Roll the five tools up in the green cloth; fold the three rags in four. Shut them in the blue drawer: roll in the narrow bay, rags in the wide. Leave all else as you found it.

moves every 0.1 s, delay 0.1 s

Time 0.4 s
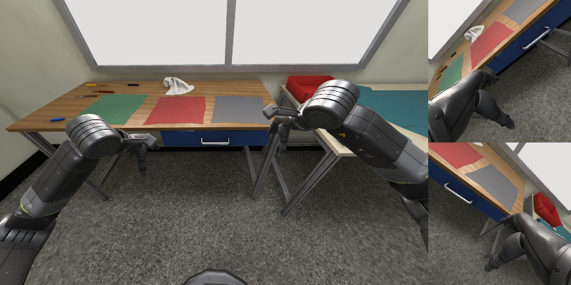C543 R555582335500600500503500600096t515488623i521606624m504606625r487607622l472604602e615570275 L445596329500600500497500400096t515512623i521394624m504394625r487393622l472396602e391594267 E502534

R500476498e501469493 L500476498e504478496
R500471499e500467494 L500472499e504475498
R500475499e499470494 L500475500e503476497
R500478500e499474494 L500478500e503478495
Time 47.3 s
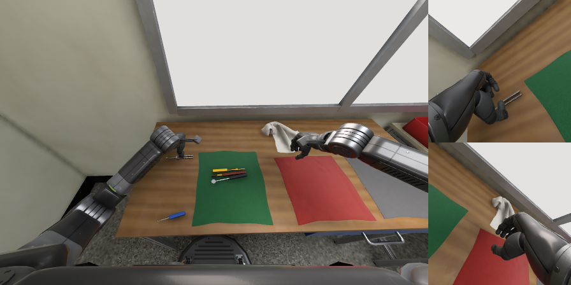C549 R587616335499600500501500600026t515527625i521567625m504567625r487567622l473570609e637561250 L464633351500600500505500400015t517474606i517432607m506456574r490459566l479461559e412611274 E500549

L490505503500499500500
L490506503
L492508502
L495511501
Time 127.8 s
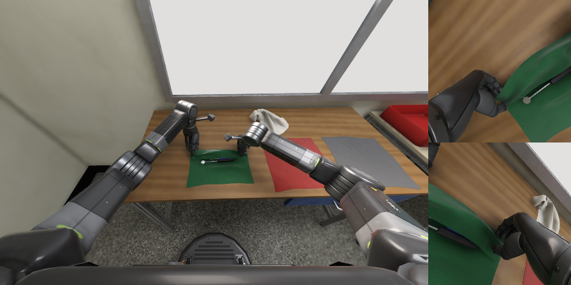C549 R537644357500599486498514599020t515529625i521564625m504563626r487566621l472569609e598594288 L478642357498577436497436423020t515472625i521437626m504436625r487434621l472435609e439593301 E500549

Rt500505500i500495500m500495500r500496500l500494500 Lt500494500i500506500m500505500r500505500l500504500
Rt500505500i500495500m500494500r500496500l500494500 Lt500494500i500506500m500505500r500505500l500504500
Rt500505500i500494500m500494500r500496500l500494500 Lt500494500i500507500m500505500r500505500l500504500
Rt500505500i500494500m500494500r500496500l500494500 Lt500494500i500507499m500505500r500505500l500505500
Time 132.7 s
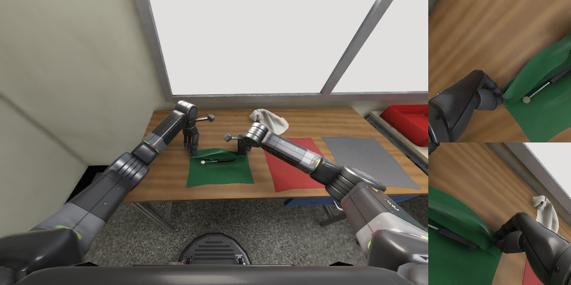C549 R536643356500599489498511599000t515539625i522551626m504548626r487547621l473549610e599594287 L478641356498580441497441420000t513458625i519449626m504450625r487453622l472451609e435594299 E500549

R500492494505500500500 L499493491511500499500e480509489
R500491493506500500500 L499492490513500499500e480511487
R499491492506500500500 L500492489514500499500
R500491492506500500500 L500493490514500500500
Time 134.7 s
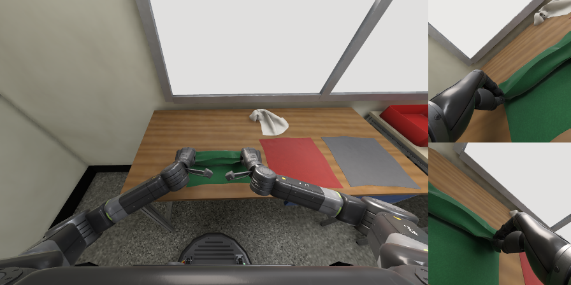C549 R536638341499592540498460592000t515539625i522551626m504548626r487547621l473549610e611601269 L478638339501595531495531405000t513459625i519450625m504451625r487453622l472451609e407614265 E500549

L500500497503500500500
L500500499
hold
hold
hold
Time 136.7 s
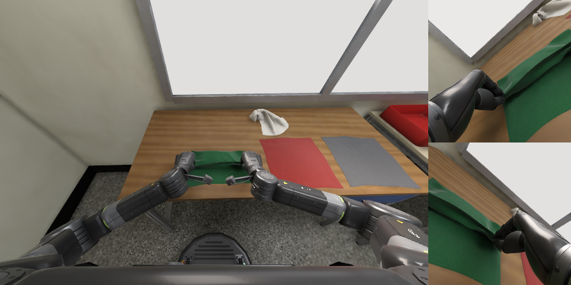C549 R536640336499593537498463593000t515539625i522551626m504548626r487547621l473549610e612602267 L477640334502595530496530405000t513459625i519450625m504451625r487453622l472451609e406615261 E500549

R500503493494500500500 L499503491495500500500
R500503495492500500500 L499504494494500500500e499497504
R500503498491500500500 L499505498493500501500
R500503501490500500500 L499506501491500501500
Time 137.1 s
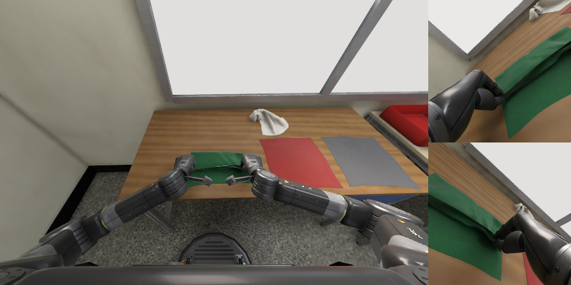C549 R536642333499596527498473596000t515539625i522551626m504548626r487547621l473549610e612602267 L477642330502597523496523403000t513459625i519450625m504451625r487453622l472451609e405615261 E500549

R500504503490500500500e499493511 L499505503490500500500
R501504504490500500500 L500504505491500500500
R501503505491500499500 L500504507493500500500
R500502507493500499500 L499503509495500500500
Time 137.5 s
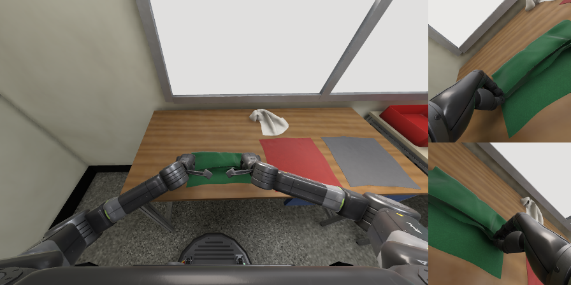C549 R537644334499599513498487599000t515540625i522551626m504548626r487547621l473549610e611599271 L477644332501599510495510401000t513458625i519450625m504450625r487453622l472451609e407614264 E500549

R499501509495500500500 L499503510496500501500
R500500511496500500500 L499501511497500500500
R500500511497500500500 L500500511498500500500
R500499511498500500500 L499500511498500500500
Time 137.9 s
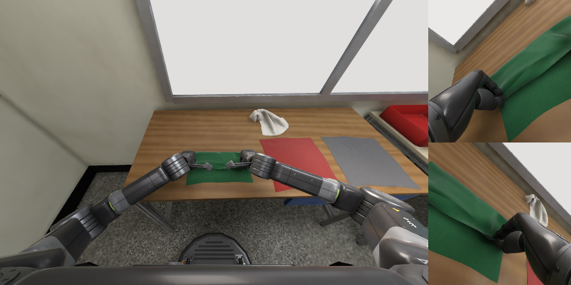C549 R537645338500600505498495600000t515540625i522551626m504548626r487547621l473549610e609598275 L477645336501600504495504400000t513458624i519450625m504450625r487453622l472451609e409613269 E500549

R500499511498500500500 L499499511498500500500
R500499510498500500500 L499499511498500500500
R500500509498500500500 L500500509
R500499508498500500500 L500500507499500500500
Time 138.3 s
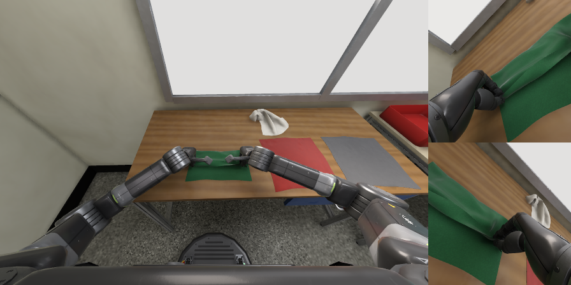C549 R537645342500600502498498600000t515540625i522551626m504548626r487547621l473549610e607598277 L477645340501600501495501400000t513458624i519450625m504450625r487453622l472451609e410612271 E500549

R500499506 L500500505
R500499504 L499500504499500500500
L499500502
R500499500500500500500
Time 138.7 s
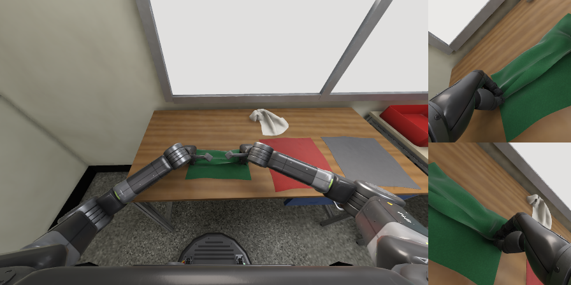C549 R537645344500600500498500600000t515540625i522551626m504548626r487547621l473549610e606597279 L477645342501600500495500400000t513458624i519450625m504450625r487453622l472451609e411612273 E500549

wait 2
R500496500 L499496500
R500492500 L499492500500500501500
R500487500 L500486500
R500484500 L501482500
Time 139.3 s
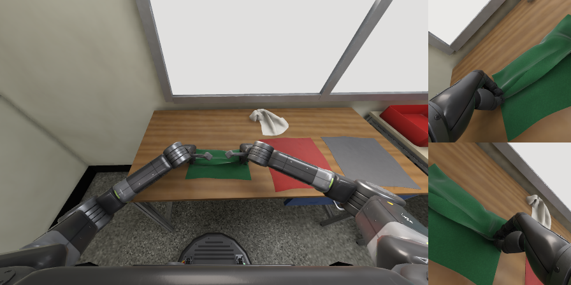C549 R537643344500600500498500600000t515540625i522551626m504548626r487547621l473549610e606597279 L477643342500600500495500400000t513458624i519450625m504450625r487453622l472451609e412612274 E500549

R500480501 L501477503
R499477504 L501474507500499501500
R499476510498500499500e497488514 L501475512498499501500e506488519
R499479514496500499500e494487517 L501478517496500500500
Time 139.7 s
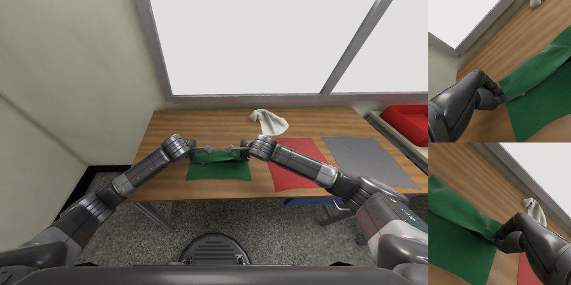C549 R537635345500600500498500600000t515540625i522551626m504548626r487547621l473549610e607594281 L477634344499600500496500400000t513458624i519450625m504450625r487453622l472451609e413609278 E500549

R499481518495500500500 L500480520495500500500
R500483520495500500500 L500482521495500500500
R500484521495500500500 L500482522496500500500
R500486521496500500500 L500483523496500500500
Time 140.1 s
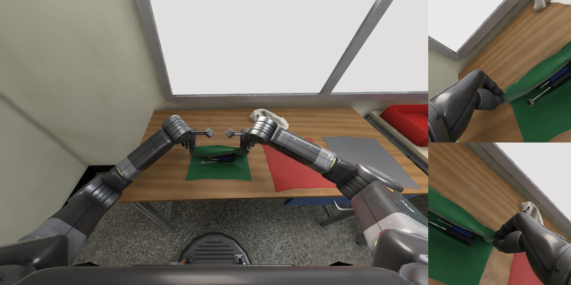C549 R537627352500600493498507600000t515540625i522551626m504548626r487547621l473549610e603589288 L477626352499600493496493400000t513458624i519450626m504450625r487453622l472451609e417603287 E500549

R500489522496500500500 L500487524496500500500
R501494523496500500500 L500492525497500500500
R500498524499500500500 L500497527
R500502523 L500502526
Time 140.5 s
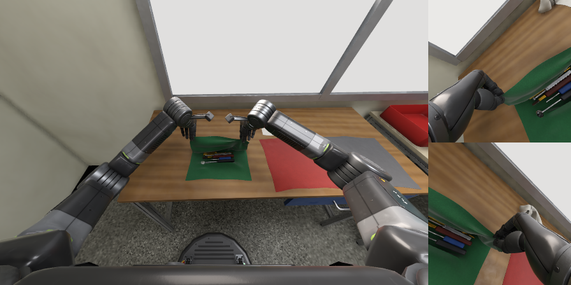C549 R537623362500599486498514599000t515540625i522551626m504548626r487547621l473549610e598585294 L477621363499599487496487401000t513458624i519449626m504450625r487453622l472451609e422597294 E500549

R500506522502500500500 L499507524502500500500
R500509521502500500500 L500510523
R500510521502500500500 L500512523503500500500
R500511521503500500500 L500512523
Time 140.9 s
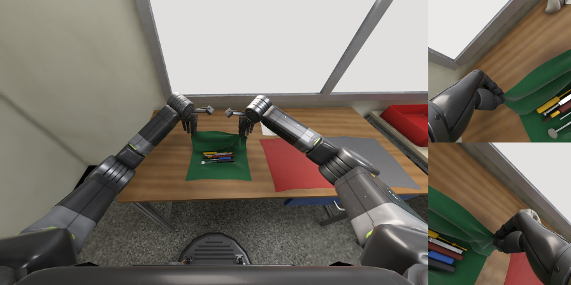C549 R537626372500599488498512599000t515540625i522551626m504548626r487547621l473549610e593585297 L478624374499599487496487401000t513458624i519449626m504450625r487453622l472451609e427594298 E500549

R500511520 L500513522502500500500
R500512520502500500500 L500513522503500500500
R500512519503500500500e487498506 L500514521503500500500
R500514518504500500500 L500516521504500500500
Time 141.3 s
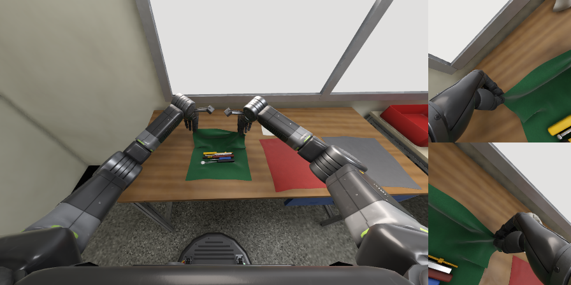C549 R537632382500600490497510599000t515540625i522551626m504548626r487547621l473549610e586585300 L478631385499600491496491401000t513458624i519449626m504450625r487453622l472451609e434592300 E500549

R500515518505500500500 L500517520505500500500
R500516516505501500500 L500517517505500500500
R500513514504501500500 L500515515504500500500
R500511511504500500500 L500513512504500500500
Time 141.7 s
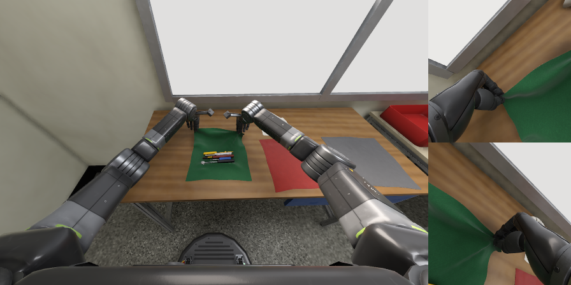C549 R537638389500600496498504600000t515540625i522551626m504548626r487547621l473549610e582586301 L478638393499600495495495400000t513458624i519450626m504450625r487453622l472451609e438591301 E500549

R500507508 L500510509
R500505505502500500500 L499506505503500500500
R500501503502500500500 L500502502
R500500500
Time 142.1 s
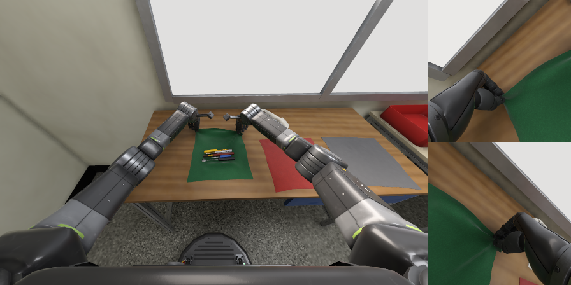C549 R537643394500600499498501600000t515540625i522551626m504548626r487547621l473549610e578587301 L478643398499600500495500400000t513458624i519450626m504450625r487453622l472451609e442591302 E500549

L500499499
hold
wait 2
R500498499 L500498498
hold
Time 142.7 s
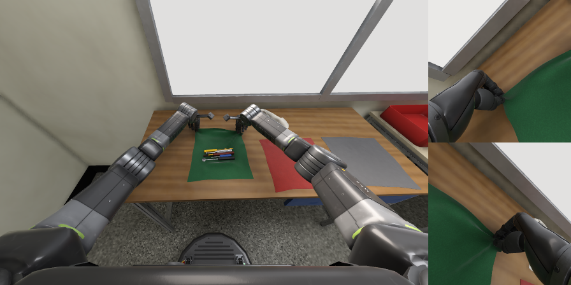C549 R537643394500600500498500600000t515540625i522551626m504548626r487547621l473549610e578588301 L478643398499600500495500400000t513458624i519450626m504450625r487453622l472451609e442591302 E500549

hold
R500498498
hold
hold
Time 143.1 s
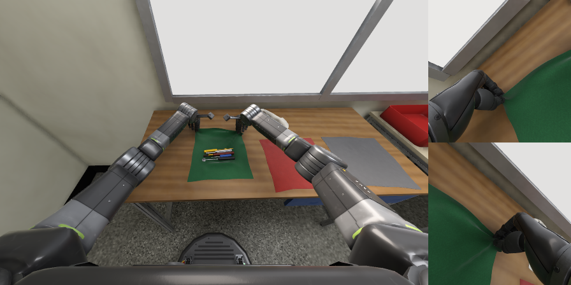C549 R537643394500600500498500600000t515540625i522551626m504548626r487547621l473549610e579588301 L478643398499600500495500400000t513458624i519450626m504450625r487453622l472451609e442591302 E500549

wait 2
Rt502522491i497488495m501495497r500501500l499501500 Lt504480492i501512495m501504498r500499500l500499500
Rt501510496i498498498m500504499r500508501l499505500 Lt503492496i501502498m500497499r500492501l498492501
Rt500494499i499511501m500512501r500513501l499515500 Lt502509499i501489500m500488500r500487501l499485501
Rt500486500i500513499m500515500r500515500l500519500 Lt501516500i499484500m500488499r500485500l500483500
Rt500484500i500514499m500514499l500513500 Lt502518501i500485500m500486501r501491499l501489499
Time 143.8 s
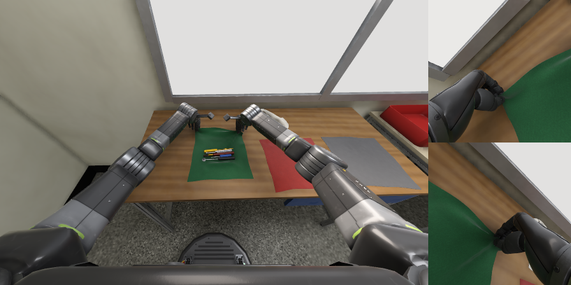C549 R537643394500600500498500600000t515541624i521555626m504553625r487554622l472555610e579588301 L478643398499600500495500400000t513458623i521446625m504445625r487446622l471444610e442591302 E500549

Rt500490500i500508499m500509499r500508499l501507499 Lt500510501i500492500m500492501r500492499l501493499
R499498499t500497500i500503500r500505500 Lm500496501r500495500
hold
Ri500499500 Lt500499500i500501500
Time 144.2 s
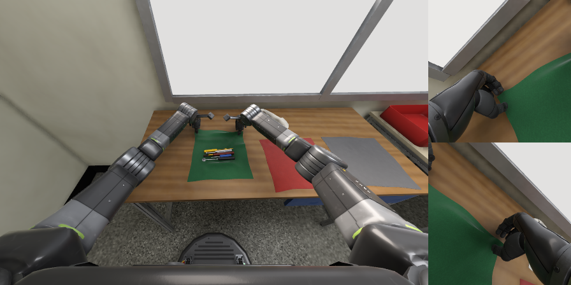C549 R537643394500600500498500600026t515526624i521568625m504567625r487567621l472569609e578588301 L478643398499600500495500400026t515474624i521433625m504433625r487434621l472431609e442591302 E500549

R500499499 Lm500501500
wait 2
R500493499t500498500i500503500m500502500r500503500l500503500 L500492498t500502500i500498500m500498500r500498500l500498500
R500487499t500492500i500508500m500508500r500508500l500508500 L500485498t500508500i500492500m500492500r500492500l500492500
R500480498t500488500i500512500m500512500r500512500l501509500 L499478498t500512500i500488500m500488500r500488500l501490500
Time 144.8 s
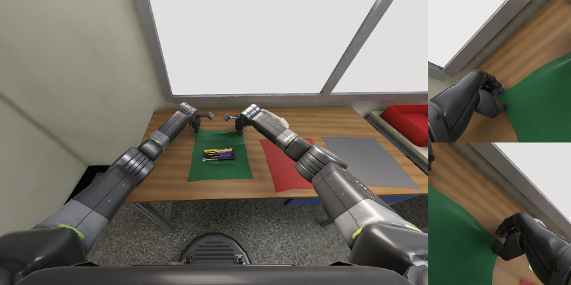C549 R537642394500600500498500600026t515526624i521567625m504568625r487568622l472570609e579587301 L478642398499600500495500400025t515474624i521433625m504433626r487433622l472430609e442591302 E500549

R499476495l500508500 L499474495i500490500m500490500r500490500l501492500
R499475486499500500500l500505500 L500475483499500500500l500494500e483501498
R500479475 L500481469l500497500
R500487467498500500500e523501490 L499490460498500500500
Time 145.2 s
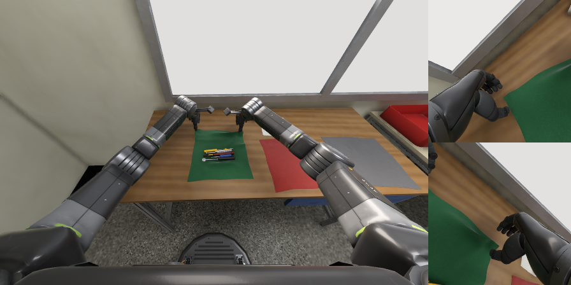C550 R537632390500600500498500600049t515515624i521579625m504579625r487580622l473581609e585585300 L478631393499600500495500400049t515485624i521421625m504421626r487421622l472419609e434592300 E500549

R499494462498500500500l500501500e523503488 L499495456
R499498461498500500500 L499498456497500500500
R499499461497500500500 L500499456
R500499461 L500499457497500499500
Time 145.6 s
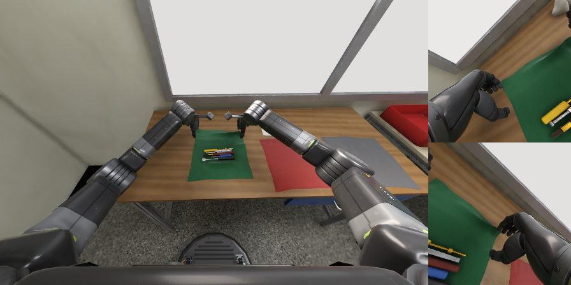C549 R537629377500600498498502600050t515514624i521579625m504579625r487580622l472582609e593587296 L478629377499600498495498400050t515485624i521421625m504421626r487421622l473418609e426598295 E500549

R500499461498500500500 L499499457
R499499461497500500500 L499499456497500500500
R498499462 L500499457e486508486
R499499466498500500500e513500490 L500499463498500500500
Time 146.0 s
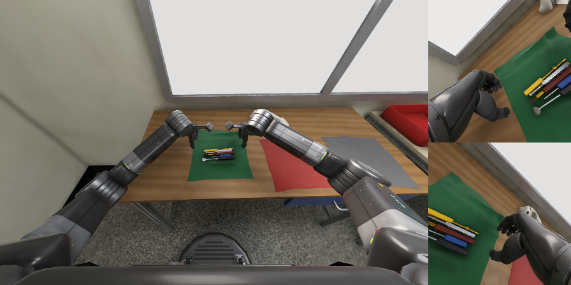C549 R537629361500600495498505600050t515514624i521579625m504580625r487580622l472582609e600590290 L478629359500600496496496400050t515486624i521421625m504421626r487421622l473418609e419603288 E500549

R500499472 L499499469498500500500
R500498479498500500500 L500499476498500500500
R499500485 L500500484
R499499492 L500499491
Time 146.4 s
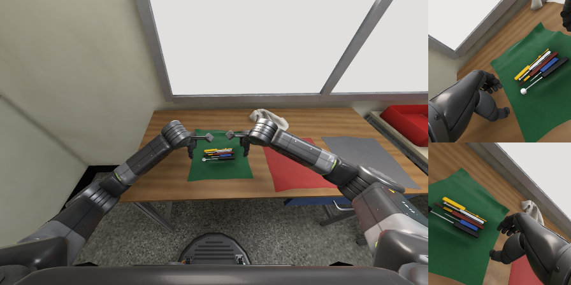C549 R537629349500600494498506600050t515514624i521579625m504579625r487580622l472582609e605590286 L478629346500600494496494400050t515486624i521421625m504421626r487421622l473418609e415606283 E500549

hold
hold
hold
B496500500
